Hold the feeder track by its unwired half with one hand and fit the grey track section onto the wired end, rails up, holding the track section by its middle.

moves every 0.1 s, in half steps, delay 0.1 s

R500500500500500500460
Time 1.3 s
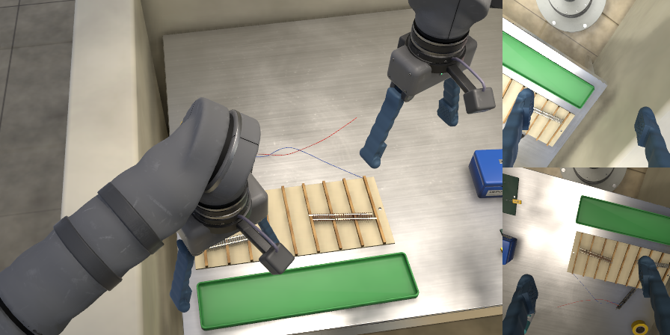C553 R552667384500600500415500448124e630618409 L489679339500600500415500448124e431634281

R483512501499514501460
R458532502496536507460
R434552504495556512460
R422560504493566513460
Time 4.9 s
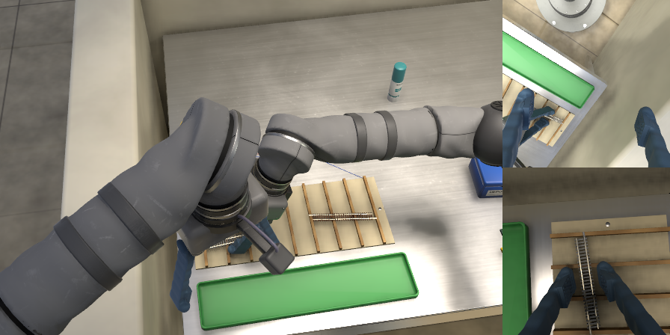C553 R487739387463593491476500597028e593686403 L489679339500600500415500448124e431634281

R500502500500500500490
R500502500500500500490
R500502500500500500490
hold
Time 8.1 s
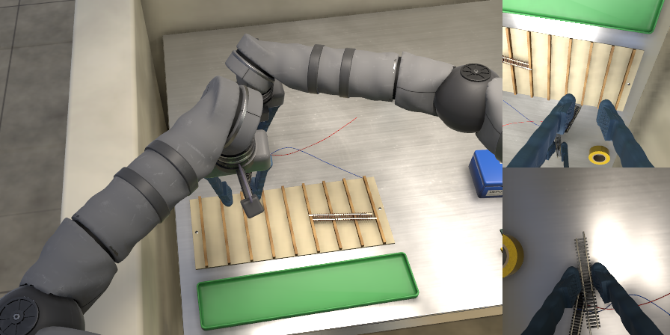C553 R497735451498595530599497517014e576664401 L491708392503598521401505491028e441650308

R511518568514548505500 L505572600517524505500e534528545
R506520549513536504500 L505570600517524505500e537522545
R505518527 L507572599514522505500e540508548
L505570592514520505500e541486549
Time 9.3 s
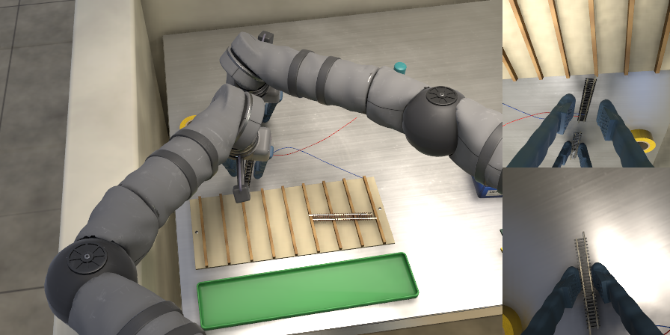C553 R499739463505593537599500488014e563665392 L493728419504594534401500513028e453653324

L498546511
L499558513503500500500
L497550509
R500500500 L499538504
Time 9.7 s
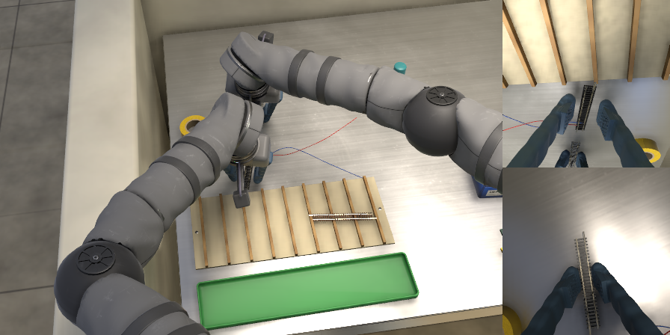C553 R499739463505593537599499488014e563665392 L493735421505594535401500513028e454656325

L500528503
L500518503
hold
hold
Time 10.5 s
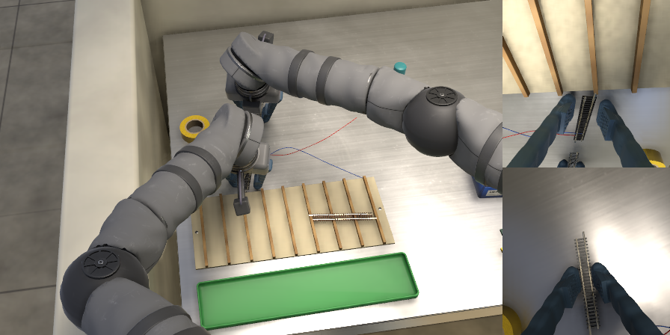C553 R499739463505593537599500488014e563665392 L493740422505593536401500513027e455660325

L497502500500500500487
hold
hold
hold
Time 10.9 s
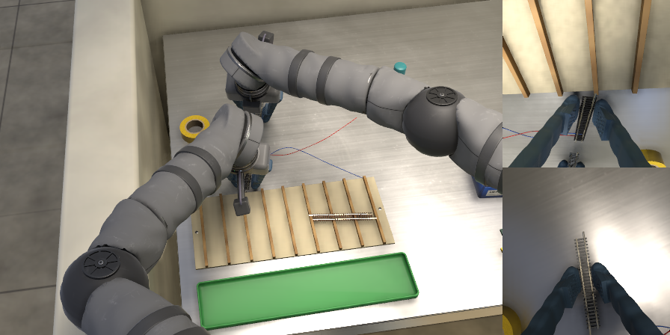C553 R499739463505593537599500488014e563665392 L493740422505593535401500513017e455660325

hold
hold
hold
hold
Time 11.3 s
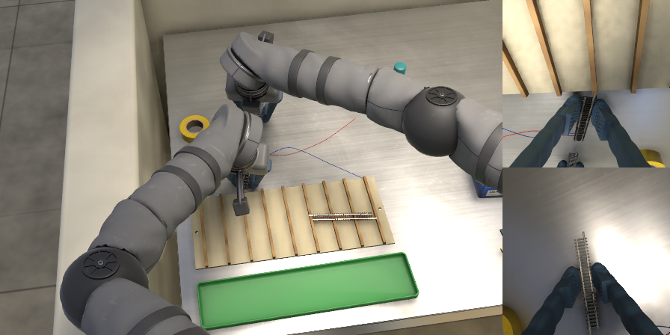C553 R499739463505593537599500488014e563665391 L492740422505593536401500513014e455660325

hold
hold
L501500499503500500500
hold
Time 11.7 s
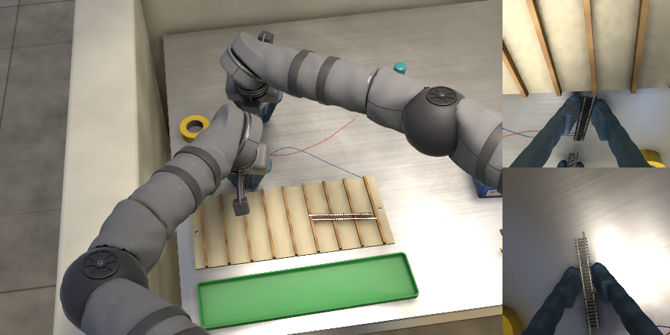C553 R499739463505593537599500488014e563665391 L492740422505593536401500513014e455660325

L501498499506500500500
L500498500507500498500
L499498499507500498500
L499498499507500498500
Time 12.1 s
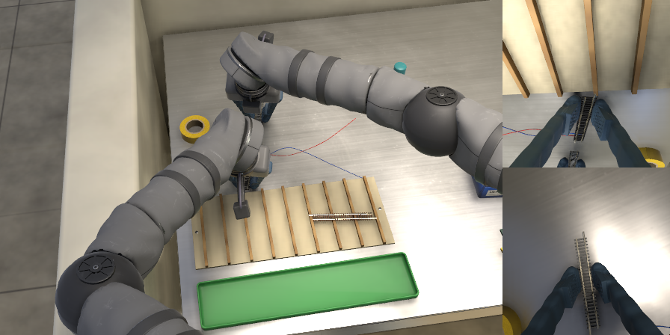C553 R499739463505593537599500488014e563665392 L492740421505592539401500513014e454660324

L499496499507500498500
L500496500507500498500
L500498500506500500500
hold
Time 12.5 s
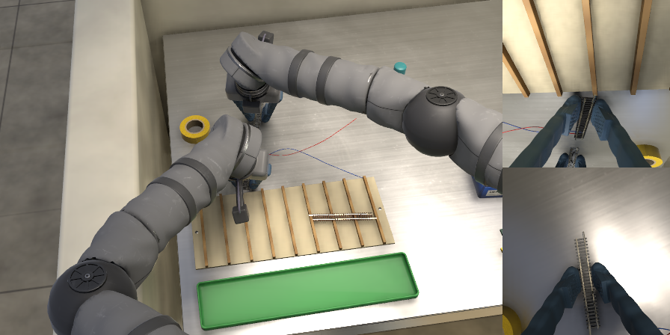C553 R499739463505593537599500488014e563665392 L492739421506590542401500513014e452661321

L500500500
hold
hold
hold
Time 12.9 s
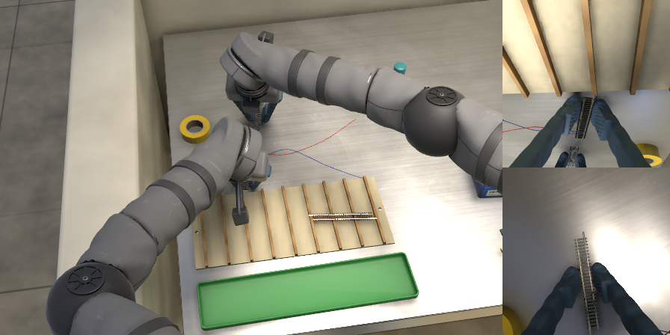C553 R499739463505593537599500488014e563665392 L492739421505590543401500513014e451661321

hold
hold
hold
R496500499 L500500500503500500500
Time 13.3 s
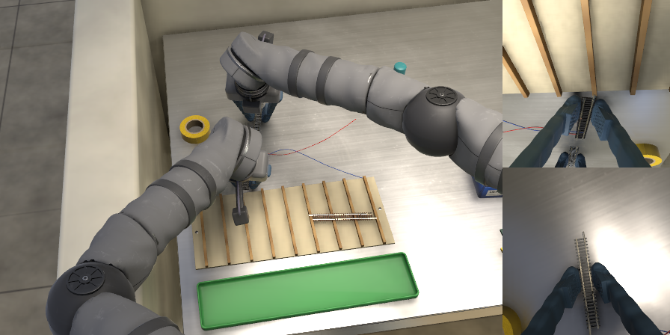C553 R499739463505593537599500488014e563665391 L492739421505590543401500513014e451661321

R493500496 L500498500504500498500
R490500496 L500498500507500498500
R490500496500498500500 L500498500507500498500
hold
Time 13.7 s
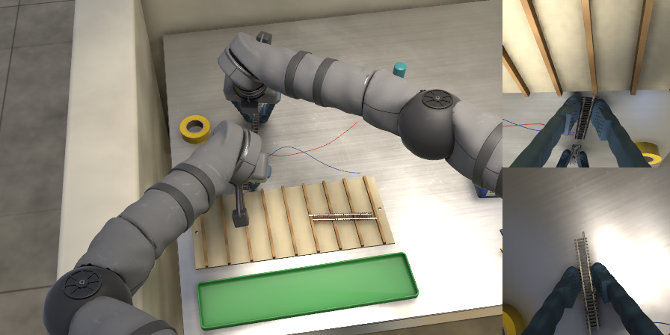C553 R497739463505593537599500488014e561665390 L492739421506589545401500513014e450662320

hold
hold
hold
hold
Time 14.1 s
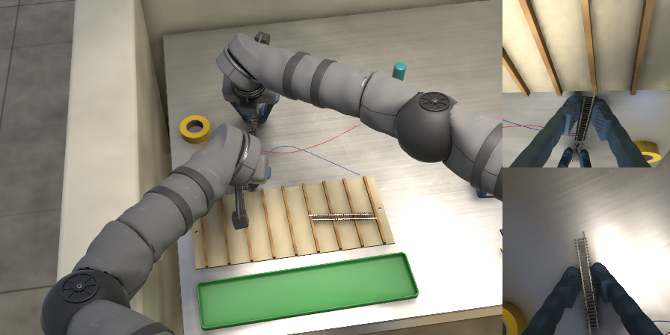C553 R497739462505593537599500489014e560665389 L492739421506588547401500513014e450662319

hold
hold
hold
hold
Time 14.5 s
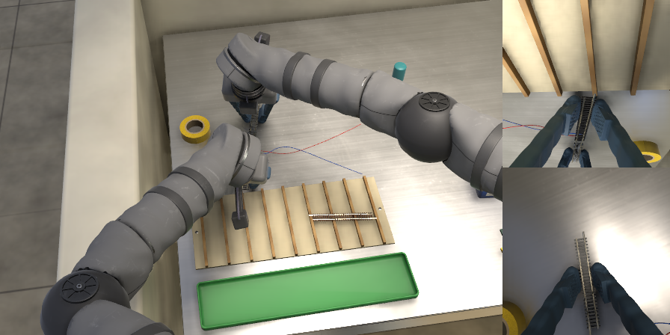C553 R497739462505593537599500489014e560665389 L492739421506588547401500513014e450662319

hold
hold
hold
hold
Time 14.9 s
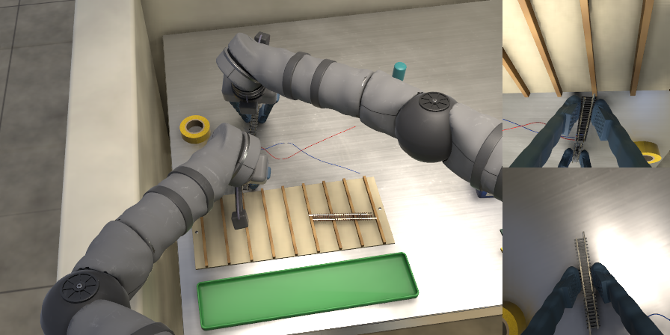C553 R497739462505593537599500489014e560665389 L492739421507588547401500513014e450662319

hold
hold
hold
hold
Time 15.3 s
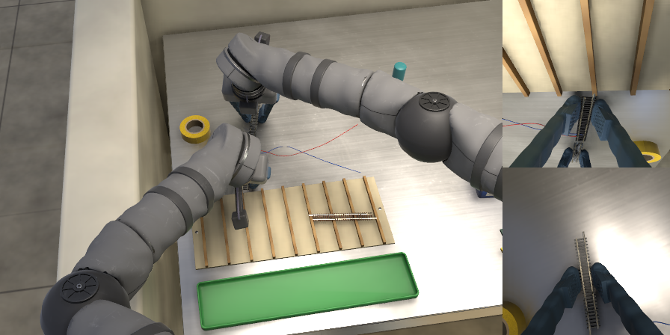C553 R497739462505593537599500489014e560665389 L492739421506588547401500513014e450662319

hold
hold
hold
hold
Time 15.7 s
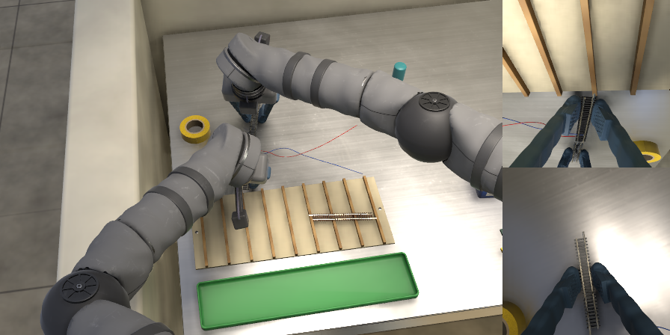C553 R497739462505593537599500489014e560665389 L492739421506588547401500513014e450662319

hold
hold
hold
hold
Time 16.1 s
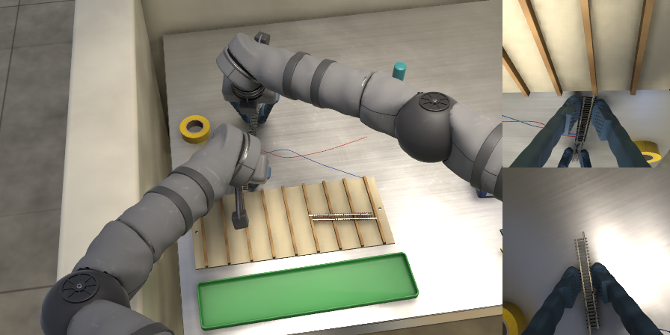C553 R497739462505593537599500489014e560665389 L492739421506588547401500513014e450662319

hold
hold
hold
hold
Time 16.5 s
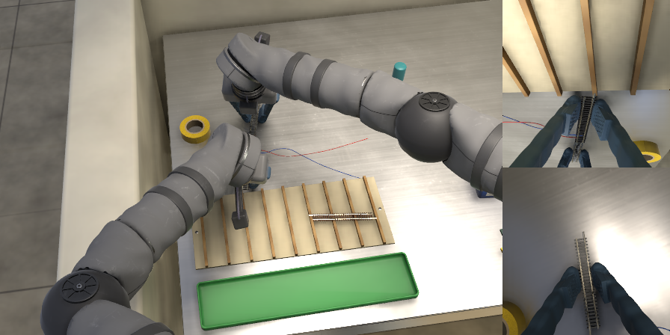C553 R497739462505593537599500489014e560665389 L492739421506588547401500513014e450662319

hold
hold
hold
hold
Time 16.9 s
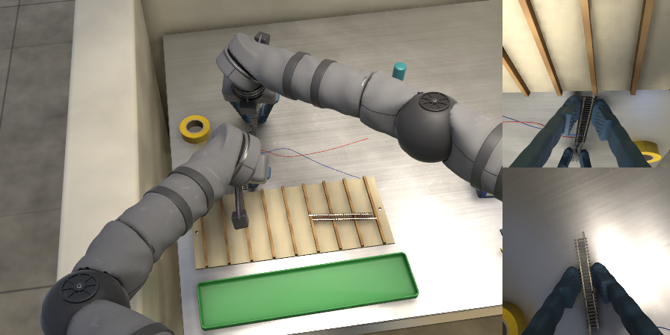C553 R497739462505593537599500489014e560665389 L492739421506588547401500513014e450662319

R499494499504500498500
R497488497508500494500
R497484497511498491500
R498484496510498490500
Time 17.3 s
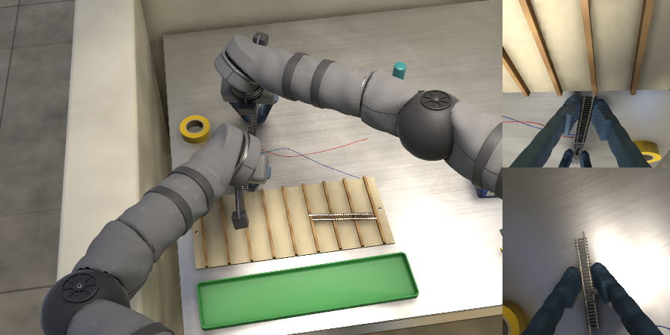C553 R497738462506592540599498489014e561665389 L492739421506588547401500513014e450662319

R498490493507500493500
R498496490504500496500
R500500492
hold
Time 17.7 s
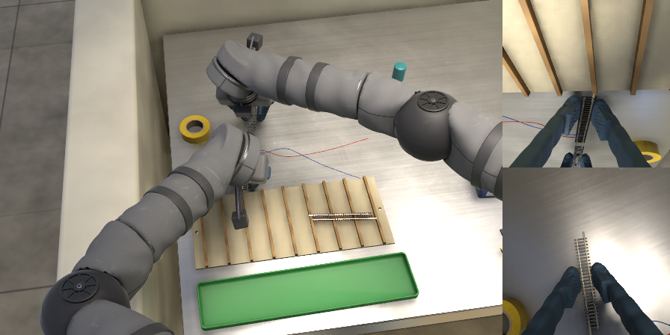C553 R496736461510589544599495489014e560664389 L492739421506588547401500513014e450662319

hold
hold
R501500499
hold
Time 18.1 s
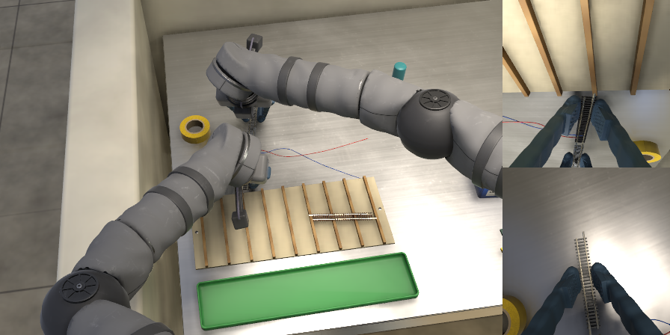C553 R496736461510589544599494489014e560664389 L492739421506588547401500513014e450662319

R501500496
R500500494e505490507
hold
hold
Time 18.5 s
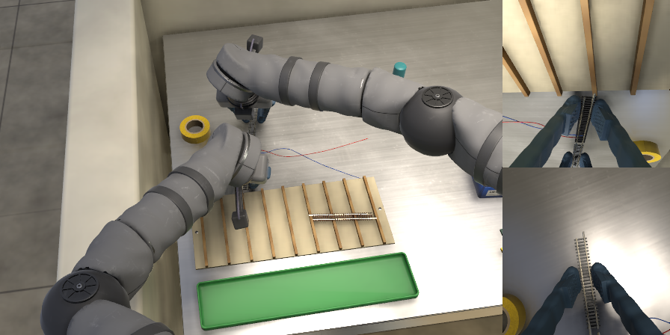C553 R496736460510589544599494489014e562664391 L492739421506588547401500513014e450662319

hold
hold
R500498497
R498498496
